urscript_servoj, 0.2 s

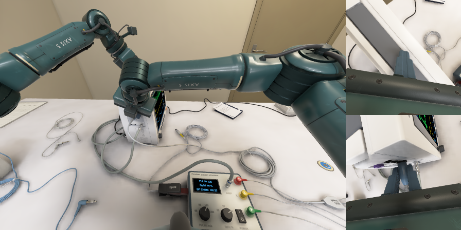R joints 111 -1 -94 90 -103 67 105, 470 158 181, 52 32 -80, -3 -92 -39, 17. L joints 105 34 -79 67 -76 78 -19, 620 153 278, 38 -46 -81, -80 -60 -4, 0. Torso joints 226. Base. Camera 114 3 423, 83 4 -56, 5 -100 0
servoj([1.9296, -0.0089, -1.6456, 1.5654, -1.7896, 1.1751, 1.8270]) # right
rq_move(215) # right
servoj([1.8315, 0.5997, -1.3714, 1.1631, -1.3313, 1.3623, -0.3244]) # left
rq_move(255) # left
set_torso([0.226])
set_base([0.000, 0.000, 0.0000])

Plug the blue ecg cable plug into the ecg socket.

servoj([1.9293, -0.0059, -1.6494, 1.5718, -1.8124, 1.1697, 1.8416]) # right
rq_move(255) # right
servoj([1.8159, 0.5896, -1.3848, 1.1534, -1.3270, 1.3781, -0.3281]) # left
set_torso([0.225])
set_base([0.000, 0.000, 0.0001])
